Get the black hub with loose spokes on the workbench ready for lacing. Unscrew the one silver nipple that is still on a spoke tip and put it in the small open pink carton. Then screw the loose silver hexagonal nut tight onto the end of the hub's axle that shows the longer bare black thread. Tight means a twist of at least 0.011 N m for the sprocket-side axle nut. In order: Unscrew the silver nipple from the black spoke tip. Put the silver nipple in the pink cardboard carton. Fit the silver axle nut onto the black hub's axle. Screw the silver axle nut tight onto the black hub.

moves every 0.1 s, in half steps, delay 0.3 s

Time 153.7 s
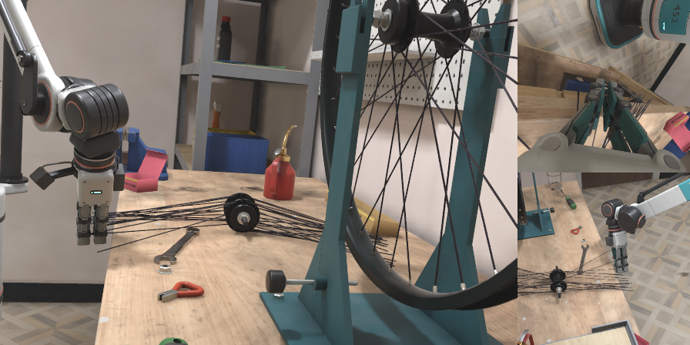C509 R432572487488588546466453581005e369451523

R498496502464508488500
R497494505440514482500
R497496505421518478500
R497498505410520473500
R497496505408520473500
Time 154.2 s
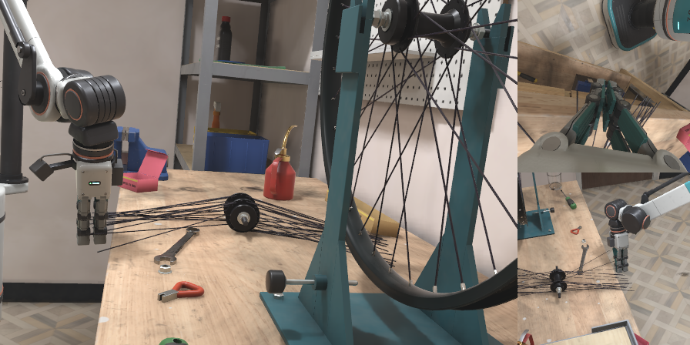C509 R432572486494595530467470590005e365447528

R497496503419516476500
R500496502439512480500
R500496502462508487510
R500498502483504494507
R498498500
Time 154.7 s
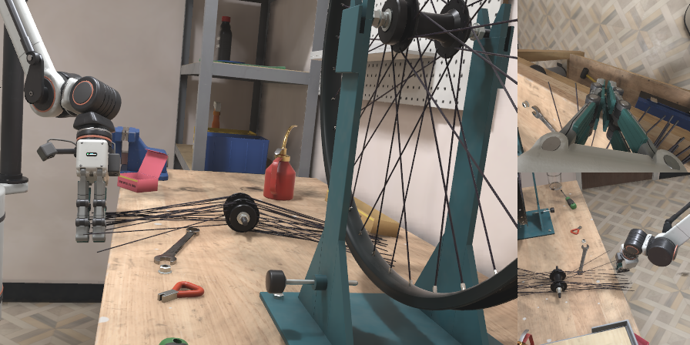C509 R431572488514587453485549586005e352435550

hold
R496498499517496506500
R498498500544490514500
R499498496567486519500
R501498496581482522500
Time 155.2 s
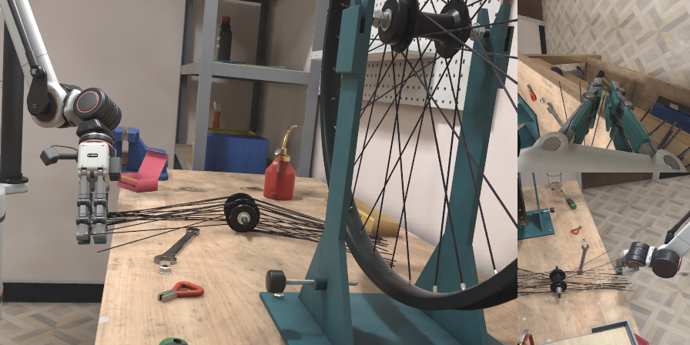C509 R432572488516581444489558581013e356436552

R501496496587480524500
R501496496589480524500
R499496496577482522500
R499498496556486517500
R498498502535492510487
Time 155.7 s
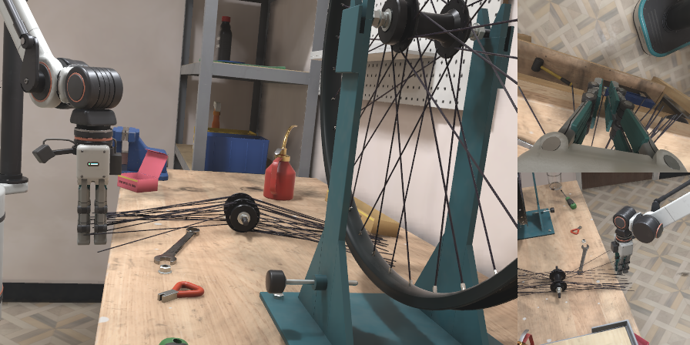C509 R432572487500599511470490595013e356439541

hold
hold
hold
R498498500
hold
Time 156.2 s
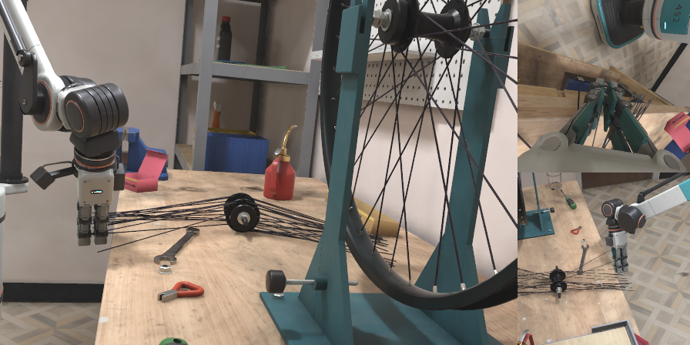C509 R432572487488588546465453581005e368451524

R498498500488502497500
R498496502465508490500
R497496505440514482500
R497496505421518476500
R497496505410518473500
R497498505408520473500
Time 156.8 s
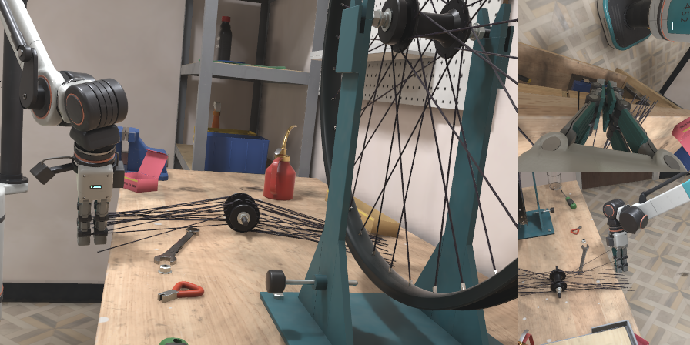C509 R432572486492593535467464587005e365447528

R499496504419518476500
R500496502439512480500
R500498500462506487510
R498498502483502494507
hold
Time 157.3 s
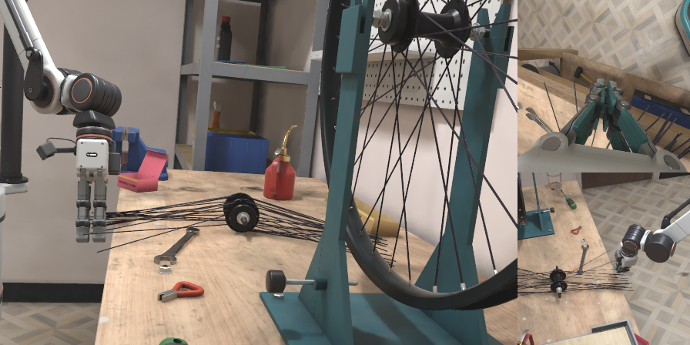C509 R432572488513590458484544589005e352435550

hold
R498498500517498506500
R498498498544492514500
R499498496567486519500
R499496496581482522500
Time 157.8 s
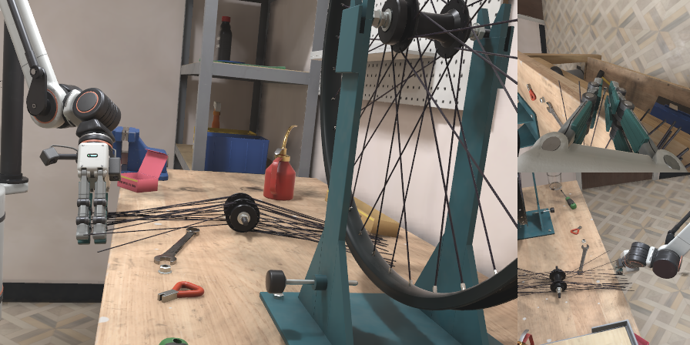C509 R432572488517580442489560580013e356436552

R501496496589480524500
R501496496589480524500
R501496494577482522500
R498498498556486517500
R496498501535492510487
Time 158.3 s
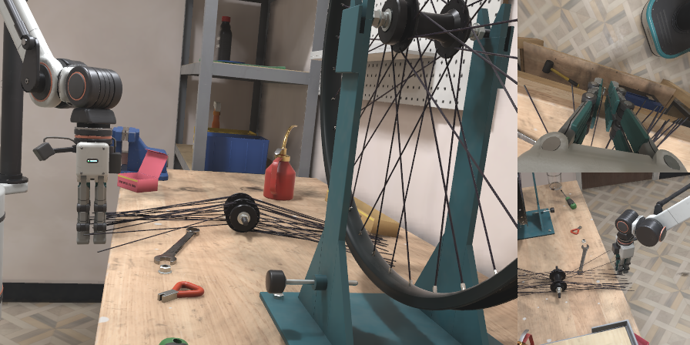C509 R432572487503600503472498596013e357439540

hold
hold
hold
R500498500
hold
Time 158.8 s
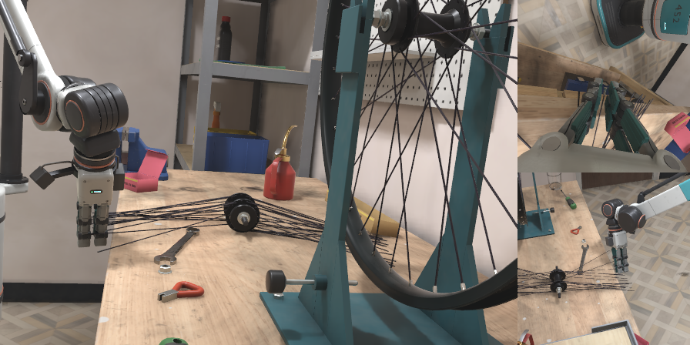C509 R432572486488588546465453581013e368450524

R500498500489502495500
R500496502465508490500
R497496505440514482500
R496496507421518476500
R497496505412520474500
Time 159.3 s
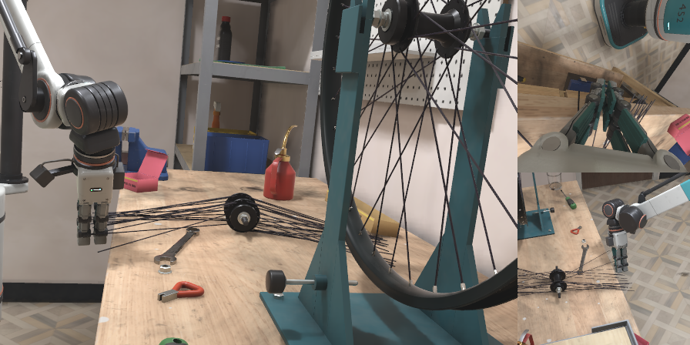C509 R432572486491591540466460585005e367450525

R497498503408520473500
R497498503417516475500
R497496503439512480500
R500496502462508487510
R500498500483504494507
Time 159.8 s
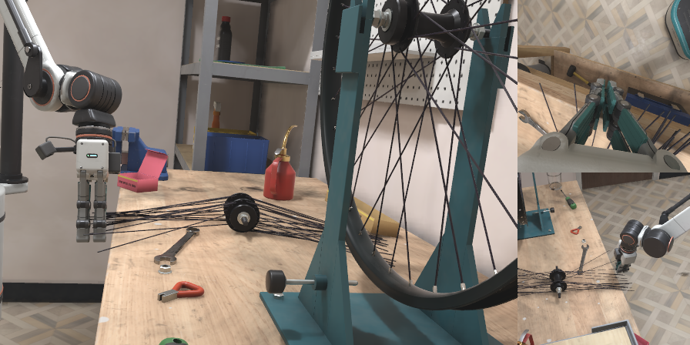C509 R432572487512593464482537591005e352436548

R498498500
hold
R496498499517496506500
R498498500544490514500
R499498496567486519500
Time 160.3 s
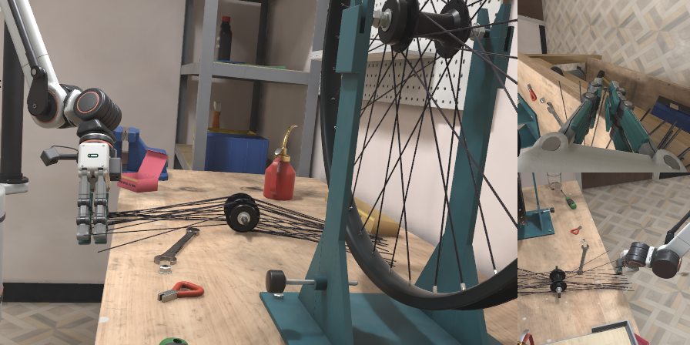C509 R432572488517580442490560580013e356436552

R499496496581482522500
R501496496587480524500
R501496496588478526500
R499498496577482522500
R499498496558488515500
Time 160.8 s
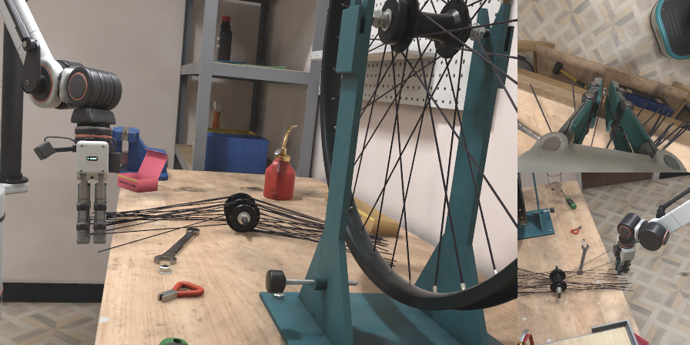C509 R432572487507599485476516596013e353437545

R498496500535492510500
R498496502513496505500
hold
hold
hold
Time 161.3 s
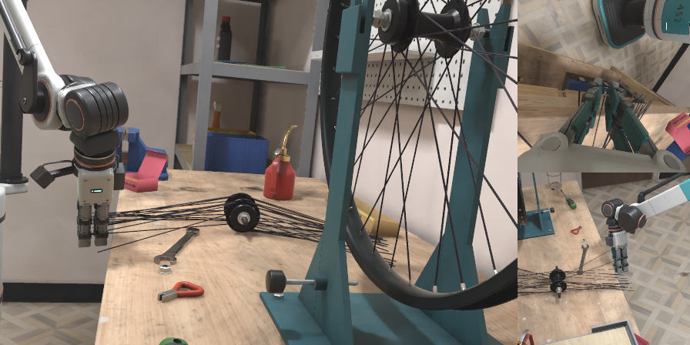C509 R432572486488588545465454582013e368450524

R500498500500500500487
hold
hold
R498498502
R498498502489502495500
R498498502465508490500
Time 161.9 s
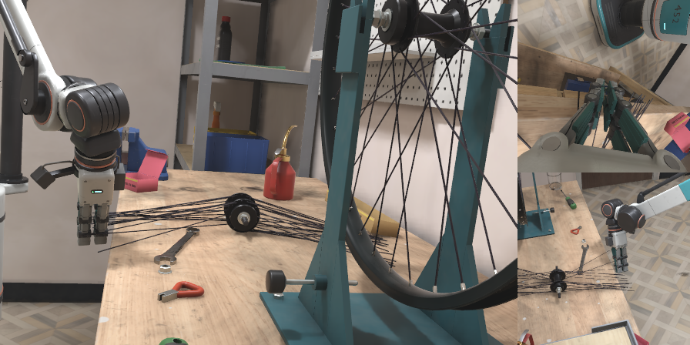C509 R432572486488588545465453581005e369451523

R495498503442514483500
R497496505423518477500
R497498505412520474500
R497498503408520473500
R497498503419516476500
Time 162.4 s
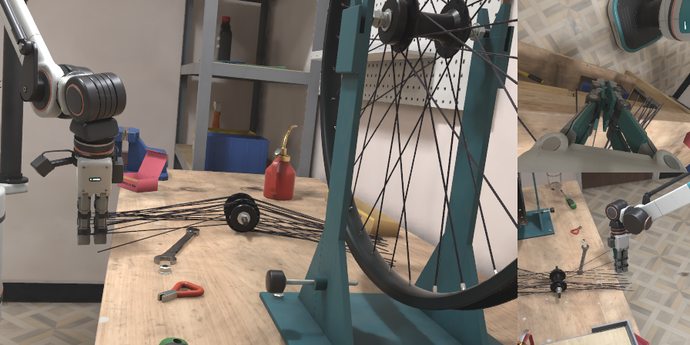C509 R432572487496597523468477592005e362443533

R497498503439512480500
R500496500462508487510
R498496500483504494507
hold
hold
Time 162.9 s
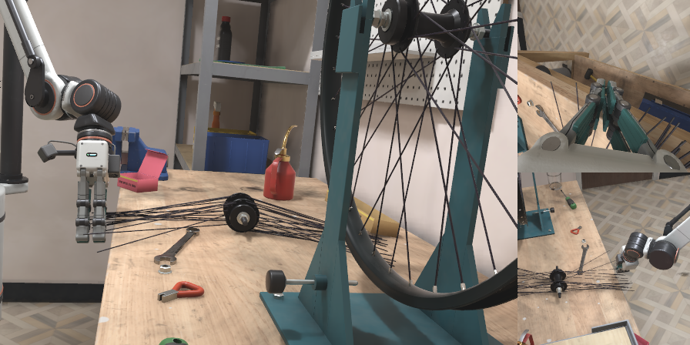C509 R431572487515585449487552584005e354436551

R498498500517496506500
R500500500544490514500
R500498498567486519500
R501496496581482522500
R501496494589480524500
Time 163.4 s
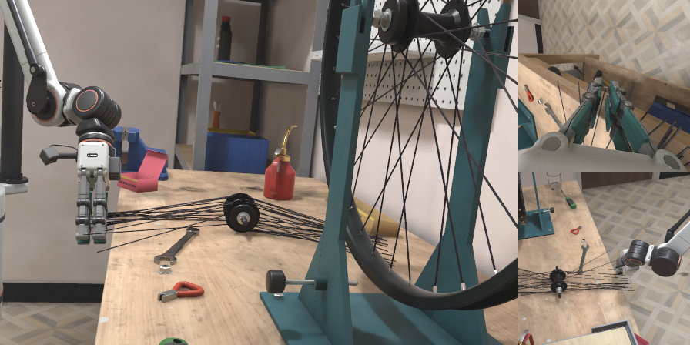C509 R432572488515583447488555583013e354436551

R501498494589480524500
R499498496577482522500
R498496498556486517500
R498496502533492509487
R498498502516496504500
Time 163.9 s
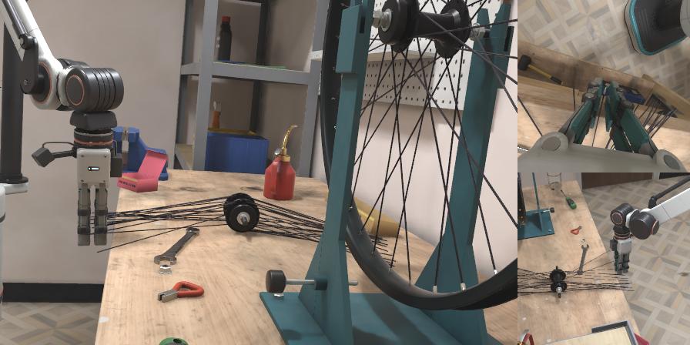C509 R432572487500599512470489595013e361443534

R498498502
hold
R500498502486504497500
R498498502463510490500
R497496503440514482500
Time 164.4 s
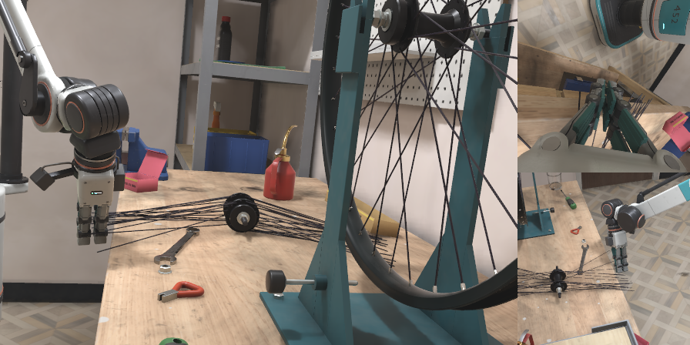C509 R432572486488588547465452580005e369451523

R497496505421516476500
R497496505410518473500
R497498505408520473500
R497498503419518476500
R500496502439512480500
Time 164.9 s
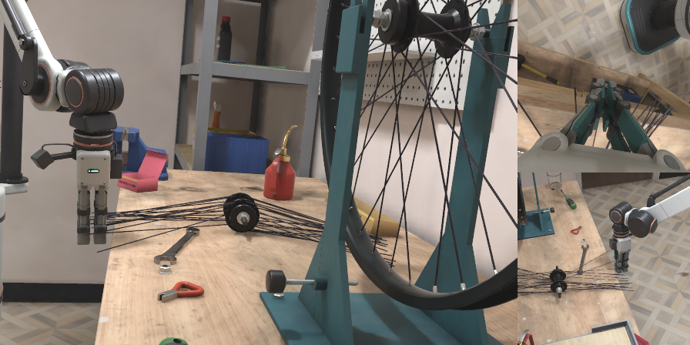C509 R432572487501600508471493595005e358440539

R500496502462508487510
R498496502483504494507
hold
hold
hold
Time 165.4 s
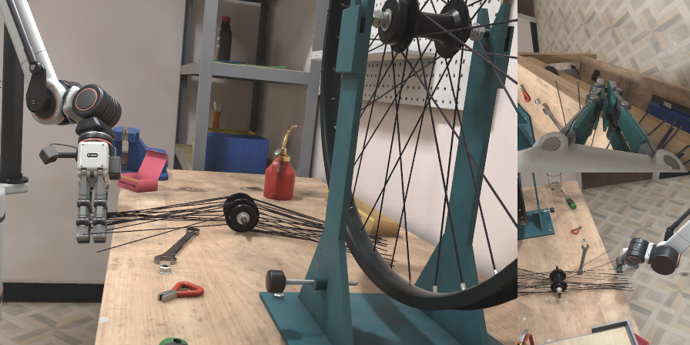C509 R432572487516582445489557581005e355436551

hold
R498498500516496504500
R498500498542490512500
R499498496567486521500
R501496496583482525500
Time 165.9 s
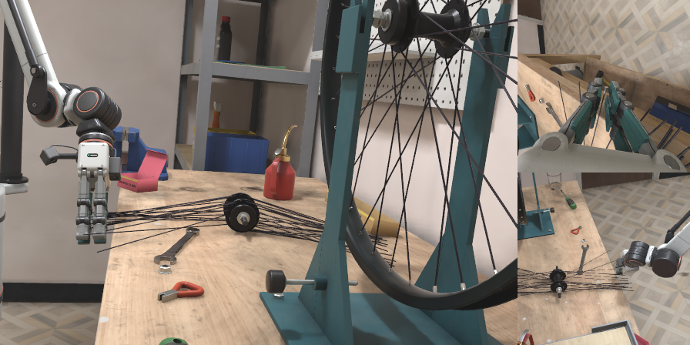C509 R432572488516581443489559580013e355436552

R501496496589480524500
R501498496589480524500
R501498496575482521500
R498498498556486517500
R496496501535492510487
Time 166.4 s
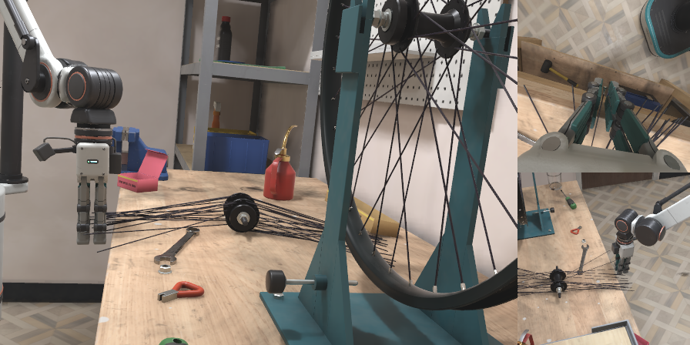C509 R432572487502600504471497596013e357439540

hold
hold
hold
R500500500486504497500
R500498500465508490500
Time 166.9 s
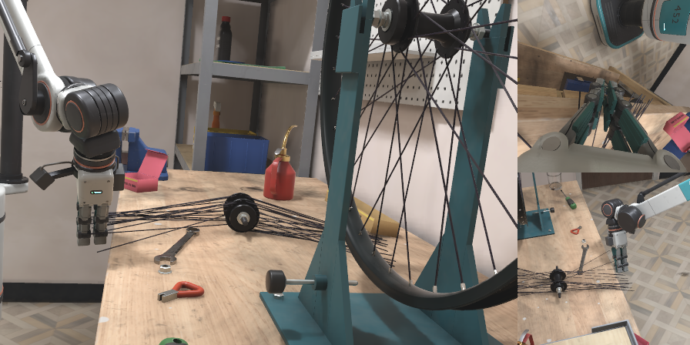C509 R432572486488588546465453581007e369451523

R497496505440512482500
R497496505421518476500
R497498505412520474500
R497498505410520473500
R497496503419516476500
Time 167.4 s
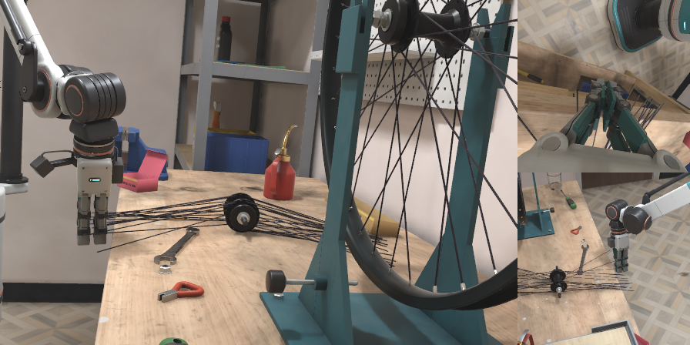C509 R432572486494595530467470589005e362443533

R500498502439512480500
R500498502460508487510
R498496502483504494507
hold
hold
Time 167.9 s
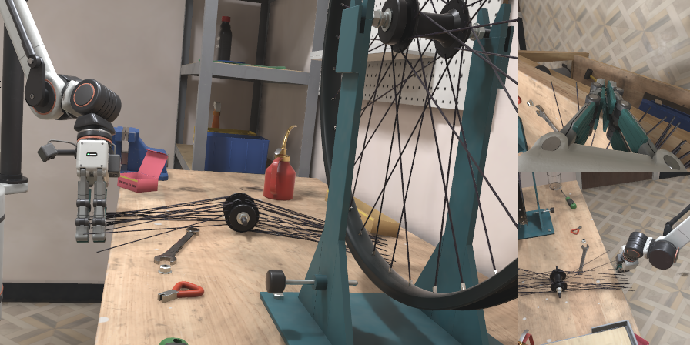C509 R432572487515585450487552584005e354436551

R498498500
hold
R498498500516496504500
R498498498542490512500
R499498496567486519500
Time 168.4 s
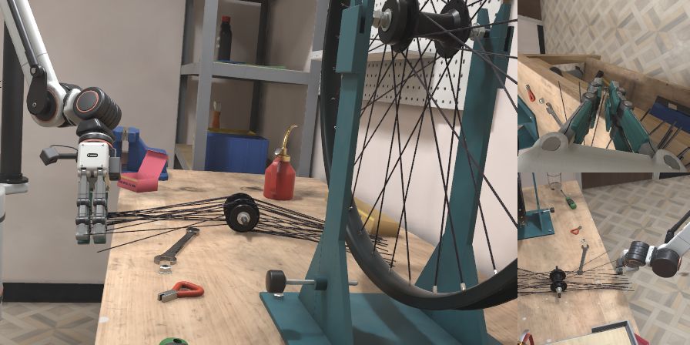C509 R432572488516581443490559580013e355436552

R501498496583482525500
R501496496586480526500
R501496496589480524500
R499498496577482522500
R498498498556486515500
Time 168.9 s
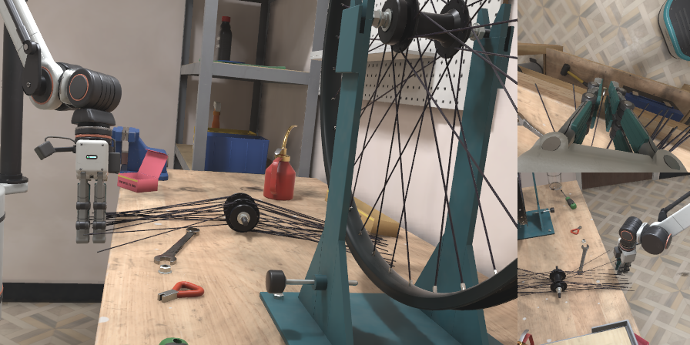C509 R432572487507599486476515596013e354437545

R498498502535492510500
hold
hold
R498498502500500500500
R500498500
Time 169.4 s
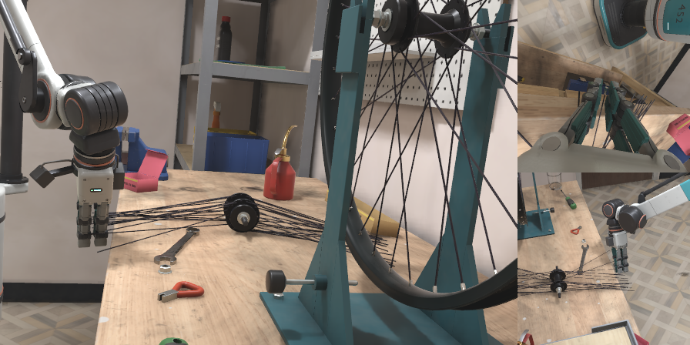C509 R432572486489589543465456583013e368450524

hold
hold
hold
R500498500
hold
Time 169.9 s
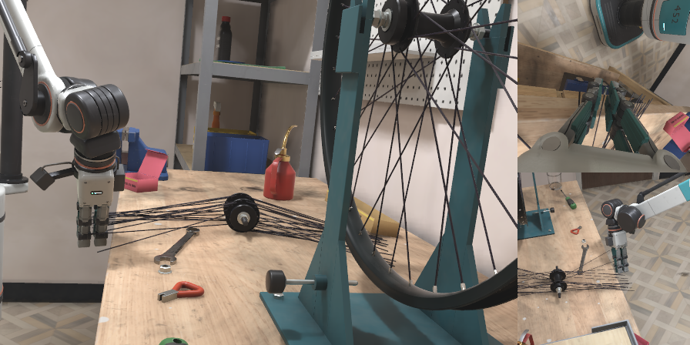C509 R432572486488588546465453581013e369451523

hold
hold
R498496502500500500487
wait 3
R498498502487504495500
R496494501463508490500
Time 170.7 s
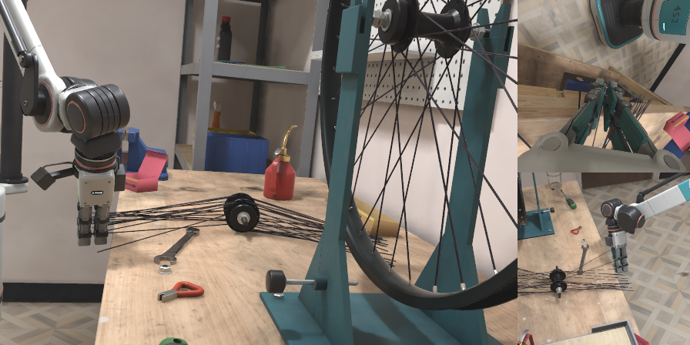C509 R432572486487588546465452581007e369451523

R493494505440512482500
R494496507423518477500
R495496505412520474500
R497496503408520473500
R497496503419516476500
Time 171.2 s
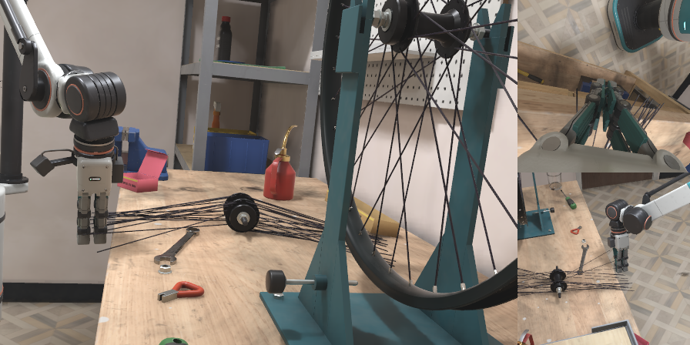C509 R432572486496597523468477592005e361443533

R497496503437512480500
R500496502460508487510
R500496502485504495507
hold
R496498499500500500500
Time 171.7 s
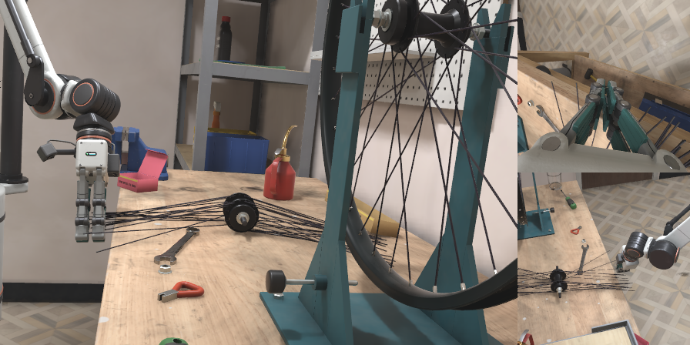C509 R431571487515585449487553584005e353436551

R496498499515496505500
R498498498542490514500
R499498496567486519500
R499498496583482523500
R501496496589480524500
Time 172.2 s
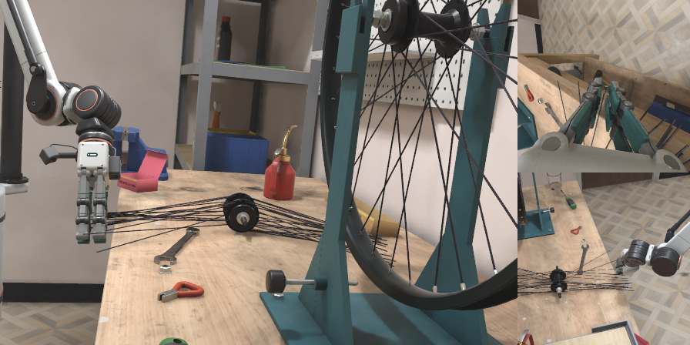C509 R432571488516582444489557581013e354436552

R501496496589478524500
R499498496577482522500
R498498498556488517500
R498496502533492509487
R498496502514496503500
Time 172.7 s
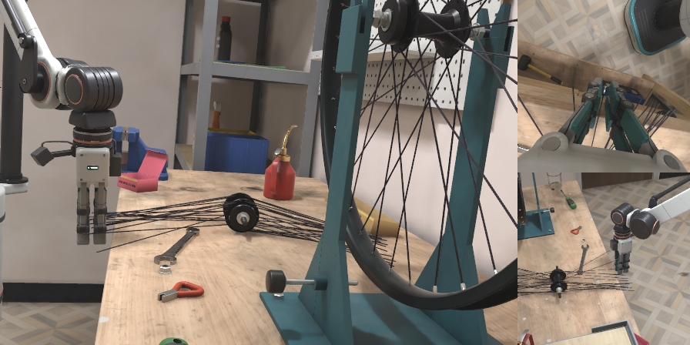C509 R432571487498598520468480593013e360442534

hold
hold
R498498502488502497500
R498498502465508490500
R497496505440514482500
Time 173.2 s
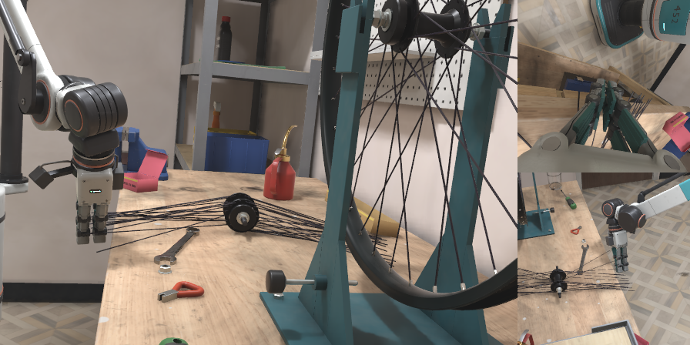C509 R432571486488588546465453581005e368451523

R497496505421518476500
R497498505410520473500
R497498505408520473500
R499496504419516476500
R500496502439512480500
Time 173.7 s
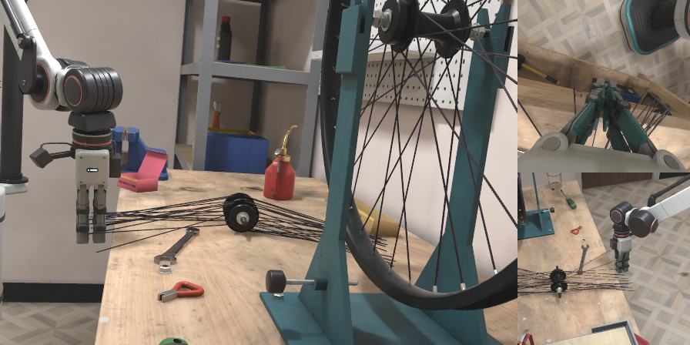C509 R432571487499599516469484594005e357440539

R500498500462508487510
R498498502483504494507
hold
hold
R498498500517496506500
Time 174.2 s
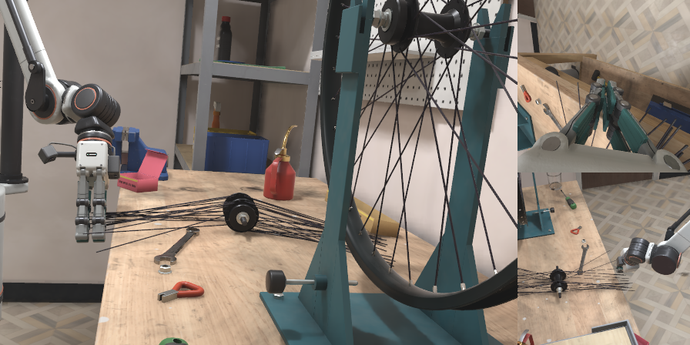C509 R431571487516583447488555582005e355436552

R498498498544490514500
R499498496567486519500
R501496496581482522500
R501496496587480524500
R501496496589480524500
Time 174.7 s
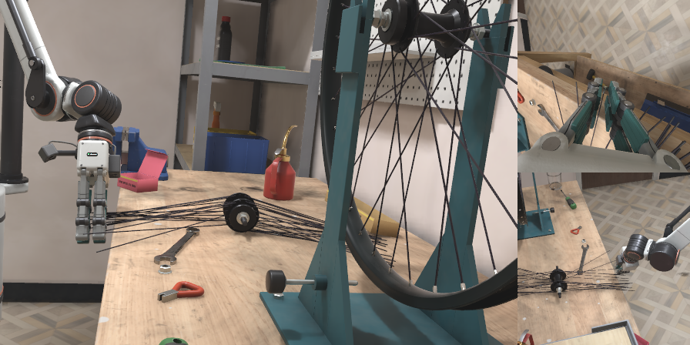C509 R431572488513589457484545588013e352435551

R499496496577482522500
R498498498556486517500
R498498502535492510487
hold
hold
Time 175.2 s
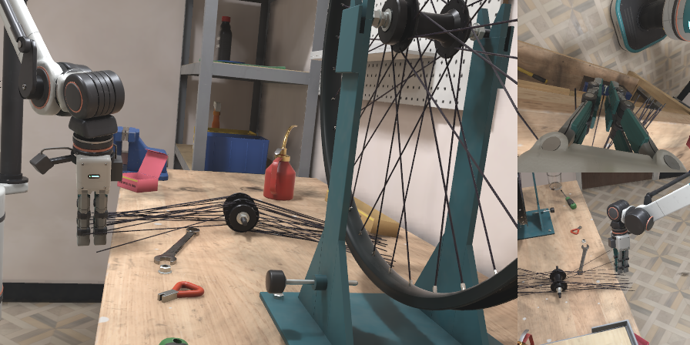C509 R432571486493594533466467588013e364446529

hold
hold
hold
R498498500488502497500
R498496502465508490500
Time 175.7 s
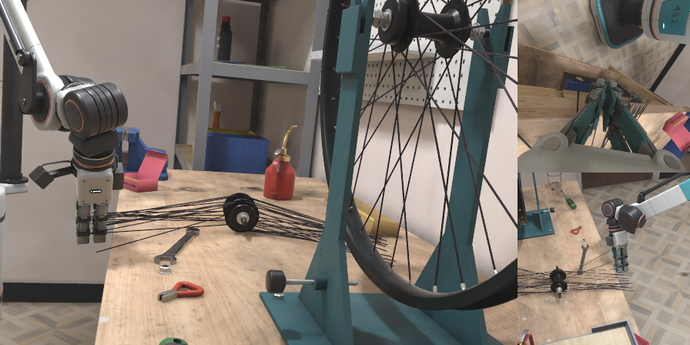C509 R432571487488588546465453581005e368451523

R497496505440514482500
R497496505421518476500
R497496505410520473500
R497498505408520473500
R497498503419516476500
